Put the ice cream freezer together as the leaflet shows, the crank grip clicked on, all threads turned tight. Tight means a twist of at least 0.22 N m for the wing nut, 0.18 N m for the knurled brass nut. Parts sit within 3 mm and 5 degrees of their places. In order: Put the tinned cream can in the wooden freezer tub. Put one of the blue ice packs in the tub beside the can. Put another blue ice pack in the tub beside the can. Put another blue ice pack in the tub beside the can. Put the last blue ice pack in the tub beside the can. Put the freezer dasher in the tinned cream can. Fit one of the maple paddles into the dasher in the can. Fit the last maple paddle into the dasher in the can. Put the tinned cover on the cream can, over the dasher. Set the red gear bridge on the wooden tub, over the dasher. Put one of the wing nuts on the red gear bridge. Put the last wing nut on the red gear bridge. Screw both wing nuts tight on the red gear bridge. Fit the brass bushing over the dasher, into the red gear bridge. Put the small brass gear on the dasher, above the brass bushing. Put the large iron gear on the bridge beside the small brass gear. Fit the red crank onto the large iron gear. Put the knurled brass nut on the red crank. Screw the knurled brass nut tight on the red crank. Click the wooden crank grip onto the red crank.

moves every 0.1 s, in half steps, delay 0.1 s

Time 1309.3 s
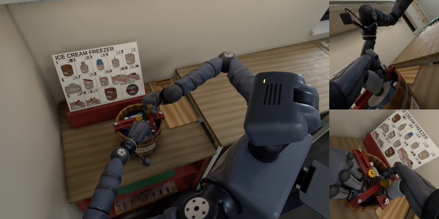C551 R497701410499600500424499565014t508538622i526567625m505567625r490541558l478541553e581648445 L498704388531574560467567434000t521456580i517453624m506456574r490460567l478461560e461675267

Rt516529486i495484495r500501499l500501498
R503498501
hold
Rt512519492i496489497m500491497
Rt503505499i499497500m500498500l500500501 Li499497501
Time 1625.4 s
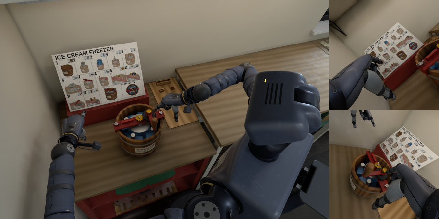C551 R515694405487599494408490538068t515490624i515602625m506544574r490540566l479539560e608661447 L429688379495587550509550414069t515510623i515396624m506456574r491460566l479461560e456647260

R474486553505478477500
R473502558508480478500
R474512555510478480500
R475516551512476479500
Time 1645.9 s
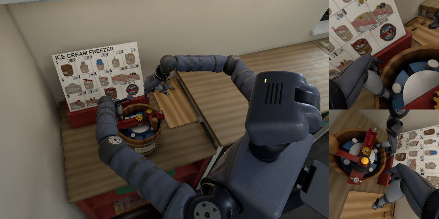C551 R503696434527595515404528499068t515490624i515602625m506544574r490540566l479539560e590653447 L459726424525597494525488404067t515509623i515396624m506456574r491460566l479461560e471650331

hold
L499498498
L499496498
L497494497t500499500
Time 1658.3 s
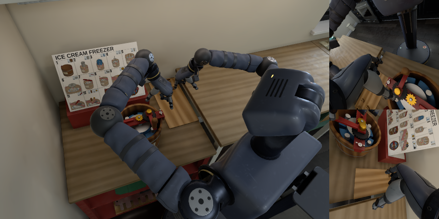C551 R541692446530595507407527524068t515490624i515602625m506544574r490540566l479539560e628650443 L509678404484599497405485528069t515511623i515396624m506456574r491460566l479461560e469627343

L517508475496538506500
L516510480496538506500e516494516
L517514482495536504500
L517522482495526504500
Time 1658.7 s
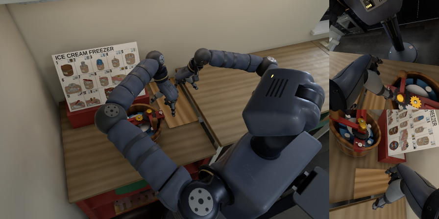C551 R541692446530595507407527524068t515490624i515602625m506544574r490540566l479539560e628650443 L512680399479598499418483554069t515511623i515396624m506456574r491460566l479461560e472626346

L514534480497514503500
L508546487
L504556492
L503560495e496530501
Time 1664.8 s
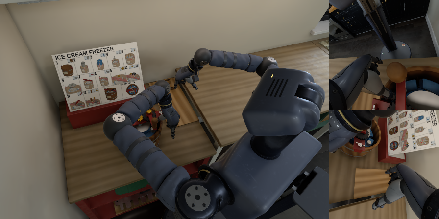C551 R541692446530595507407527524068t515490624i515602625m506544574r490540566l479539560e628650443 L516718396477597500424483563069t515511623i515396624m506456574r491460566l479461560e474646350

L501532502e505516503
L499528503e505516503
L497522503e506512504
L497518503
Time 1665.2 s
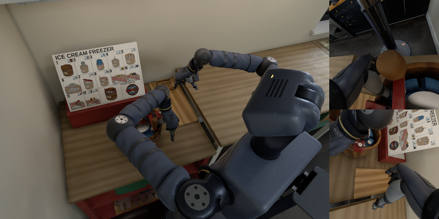C551 R541692446530595507407527524068t515490624i515602625m506544574r490540566l479539560e628650443 L516724397477597500424483563069t515511623i515396624m506456574r491460566l479461560e475649350

L496514501
L498510501
hold
hold
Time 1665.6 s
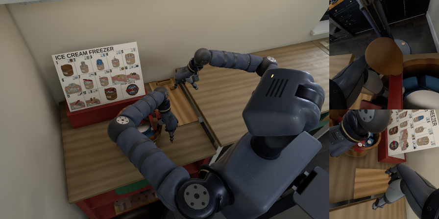C551 R541692446530595507407527524068t515490624i515602625m506544574r490540566l479539560e628650443 L515727397477597500424483563069t515511623i515396624m506456574r491460566l479461560e475651351

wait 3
Lt499499500
hold
L500502500
L500504500
L500506500
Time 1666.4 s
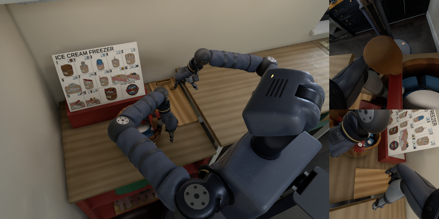C551 R541692446530595507407527524068t515490624i515602625m506544574r490540566l479539560e628650443 L515727397477597500424482562070t515511623i515396624m506456574r491460566l479461560e475651351

L500508500t500498500
L500508500t500496501
L500508500499500498500t500495501
L499506498t499495501
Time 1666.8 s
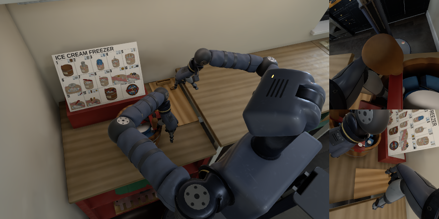C551 R541692445530595507407527524068t515490624i515602625m506544574r490540566l479539560e628650443 L515728397477597500424482562070t516512623i515396624m506456574r491460566l479461560e475651351

L499506496
hold
L500506494t499495501
L499506492
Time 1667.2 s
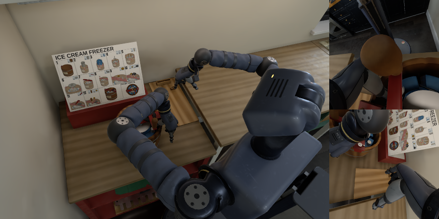C551 R541692446530595507407527524068t515490624i515602625m506544574r490540566l479539560e628650443 L515728397477597501424481562069t515511623i515396624m506456574r491460566l479461560e475651350

L499508492
hold
hold
L501506496
hold
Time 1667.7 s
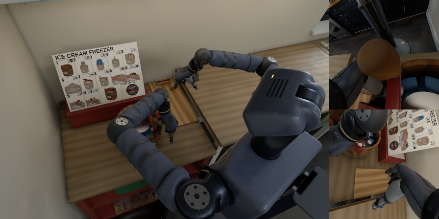C551 R541692446530595507407527524068t515490624i515602625m506544574r490540566l479539560e628650443 L515728396477597501424481562069t514510623i515396624m506456574r491460566l479461560e474651350

Lt501496501
hold
hold
Lt502496501
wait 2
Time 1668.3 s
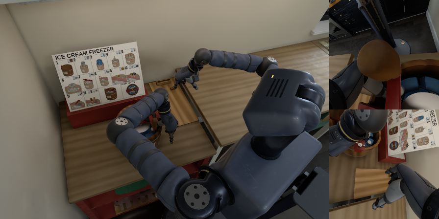C551 R541692446530595507407527524068t515490624i515602625m506544574r490540566l479539560e628650443 L515728396477597501424481562069t515510623i515396624m506456574r491460566l479461560e474651350

hold
hold
hold
Lt500496501
hold
hold
hold
Lt499495501
hold
hold
hold
Lt498496501
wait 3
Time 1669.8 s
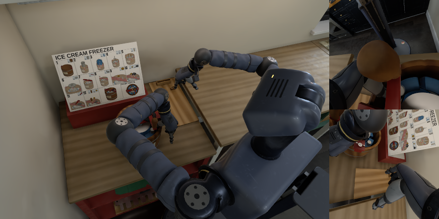C551 R541692446530595507407527524068t515490624i515602625m506544574r490540566l479539560e628650443 L515728396477597501424481562069t516511623i515396624m506456574r491460566l479461560e474651350

hold
Lt498495501
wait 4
L500504500
hold
L500504500
L500502500
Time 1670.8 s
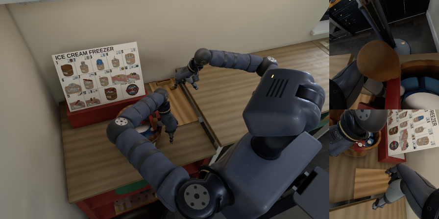C551 R541692446530595507407527524068t515490624i515602625m506544574r490540566l479539560e628650443 L515728396477597501424482562069t515510623i515396624m506456574r491460566l479461560e474651350

hold
L500502500
hold
L500500500
hold
L498498501
L498496501
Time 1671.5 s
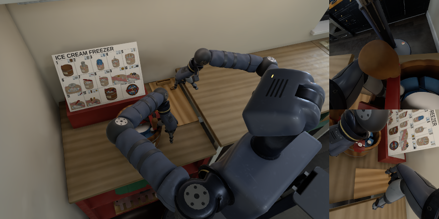C551 R541692446530595507407527524068t515490624i515602625m506544574r490540566l479539560e628650443 L515727396478597500424482562068t515509623i515396624m506456574r491460566l479461560e474651350

L500494500
L503490501
L506484500t501502500
L506476500t501503500
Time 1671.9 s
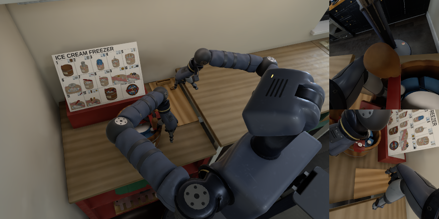C551 R541692446530595507407527524068t515490624i515602625m506544574r490540566l479539560e628650443 L515725396478598500424483562066t514507624i515396624m506456574r491460566l479461560e474650350

L504468499t501503500
L503464497t501502500e495474497
L501464497
L501466497
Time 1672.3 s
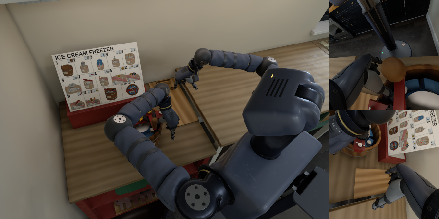C551 R541692446530595507407527524068t515490624i515602625m506544574r490540566l479539560e628650443 L516719396478598500424483562069t515510624i515396624m506456574r491460566l479461560e473647350

L501466496
L501466497
L502468499
L500480500
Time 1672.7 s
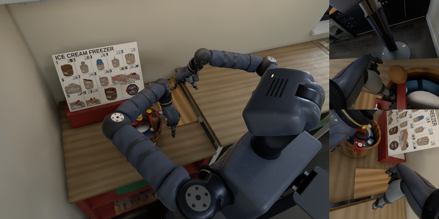C551 R541692446530595507407527524068t515490624i515602625m506544574r490540566l479539560e628650443 L516710396478598500424483562069t515511624i515396624m506456574r491460566l479461560e472642349

hold
hold
L500476500
L500450500e499466498
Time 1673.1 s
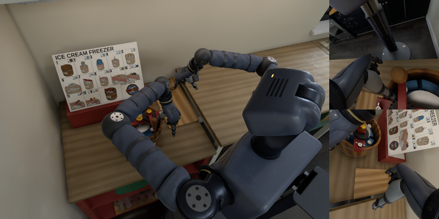C551 R541692446530595507407527524068t515490624i515602625m506544574r490540566l479539560e628650443 L516708396478598500424483563069t515511624i515396624m506456574r491460566l479461560e472641348

L499434498
L499432496
L494440494502504499500
L485454488503510497500
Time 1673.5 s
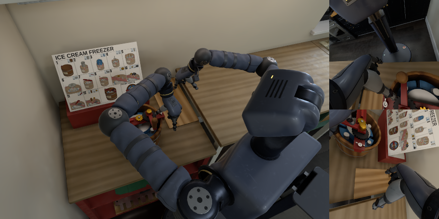C551 R541692446530595507407527524068t515490624i515602625m506544574r490540566l479539560e628650443 L516695395478598500424483563069t515511624i515396624m506456574r491460566l479461560e471635347

L480470484505520496500
L477484480509528495500e482488479
L473492477510534492500e478492474
L471498476510534492500e474498467
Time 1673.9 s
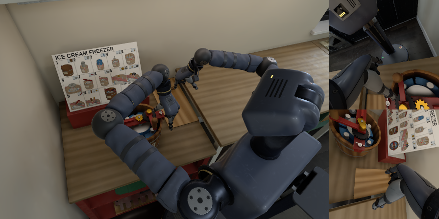C551 R541692446530595507407527524068t515490624i515602625m506544574r490540566l479539560e628650443 L511690392482598509435481574069t515511624i515396624m506456574r491460566l479461560e468631343

L468500475510534492500e473504465
L466500474510534492500e472506461
L466500474510534492500e474504460
L468500473510534492500e476504460
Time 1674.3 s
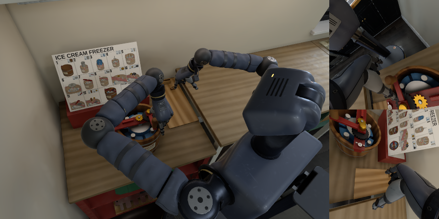C551 R541692446530595507407527524068t515490624i515602625m506544574r490540566l479539560e628650443 L505690387492598520455478586069t515511624i515396624m506456574r491460566l479461560e462631335

L468500475510534492500e478502461
L468500475510534492500
L466502475511534494500
L469504477510534492500
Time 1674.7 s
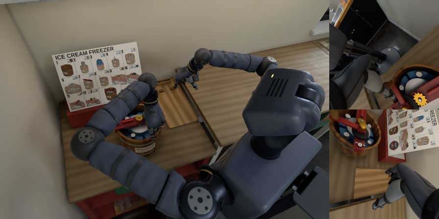C551 R541692446530595507407527524068t515490624i515602625m506544574r490540566l479539560e628650443 L497690381505595530479472594069t515511624i515396624m506456574r491460566l479461560e456633324

L474508479510534492500
L478514484510532492500
L485526488507520496500
L490538491504508499500
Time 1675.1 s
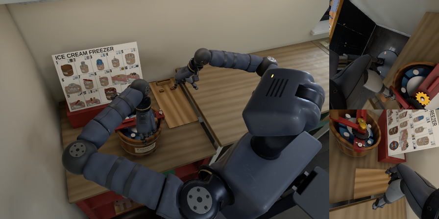C551 R541692446530595507407527524068t515490624i515602625m506544574r490540566l479539560e628650443 L493692378517593534497466594069t515511624i515396624m506456574r491460566l479461560e453635318

L499546496
L504550501e503516508
L508550504
L508550504
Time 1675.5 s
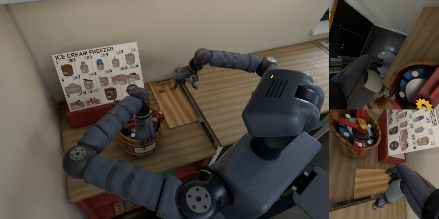C551 R541692446530595507407527524068t515490624i515602625m506544574r490540566l479539560e628650443 L493702377517592534499465594069t515511624i515396624m506456574r491460566l479461560e452639316

L507548502
L506542500
L504524499
hold
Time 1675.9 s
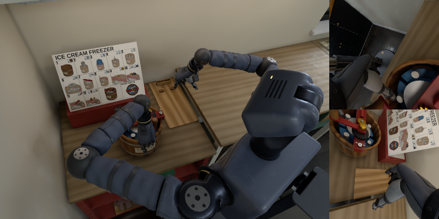C551 R541692446530595507407527524068t515490624i515602625m506544574r490540566l479539560e628651443 L495712378517592534499466594069t515511624i515396624m506456574r491460566l479461560e453645318

hold
hold
hold
L498514501
L498530501
